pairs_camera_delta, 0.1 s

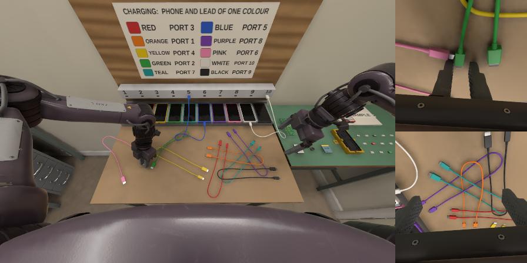R 358 30 540, -25 52 81, -12 82 -56, 110. L -263 159 648, -22 79 57, 83 46 -31, 21. Base. Head 0 55. Camera 638, 0 -57 -82

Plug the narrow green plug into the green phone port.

R: position x=+0 y=+0 z=+1 | L: position x=+8 y=-9 z=+6
